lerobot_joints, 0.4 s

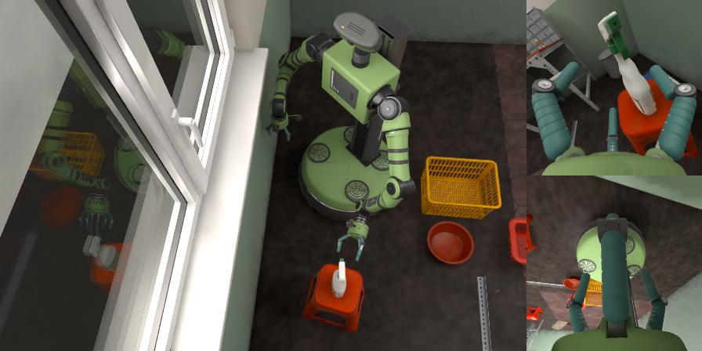R joints 1 40 -30 126 35 -102 44, 309 -213 628, 0 0 -100, 0 -100 0, 102. L joints 43 50 -118 76 -35 -89 -26, 472 471 630, 84 54 -3, 54 -84 -1, 102. Torso joints 605. Camera 955 741 2463, -21 -40 -89, -79 61 -9
{"right_j1.pos": 0.9, "right_j2.pos": 39.7, "right_j3.pos": -29.6, "right_j4.pos": 126.1, "right_j5.pos": 35.2, "right_j6.pos": -102.0, "right_j7.pos": 44.3, "right_grip.pos": 100, "left_j1.pos": 43.1, "left_j2.pos": 49.5, "left_j3.pos": -118.0, "left_j4.pos": 76.0, "left_j5.pos": -35.2, "left_j6.pos": -89.2, "left_j7.pos": -25.9, "left_grip.pos": 100, "t1.pos": 604.7}

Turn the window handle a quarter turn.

{"right_j1.pos": 1.1, "right_j2.pos": 39.8, "right_j3.pos": -29.2, "right_j4.pos": 126.9, "right_j5.pos": 35.7, "right_j6.pos": -103.0, "right_j7.pos": 44.6, "right_grip.pos": 100, "left_j1.pos": 44.8, "left_j2.pos": 49.9, "left_j3.pos": -120.2, "left_j4.pos": 77.4, "left_j5.pos": -34.2, "left_j6.pos": -90.0, "left_j7.pos": -25.6, "left_grip.pos": 100, "t1.pos": 618.0}
